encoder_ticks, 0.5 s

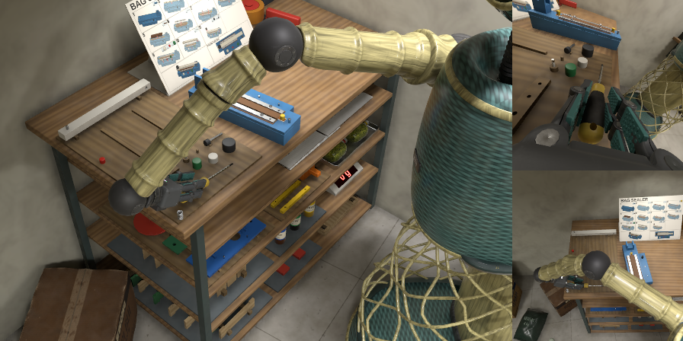R joints 114 -16 13 67 -28 -103 -17, 745 -62 52, -57 -65 -50, -75 66 0, 30. Torso joints 582. Base. Camera 601 1130 1276, -1 -71 -70, -100 1 0
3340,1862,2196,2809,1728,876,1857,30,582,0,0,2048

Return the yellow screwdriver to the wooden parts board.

3328,1859,2192,2802,1727,879,1860,0,582,0,0,2048
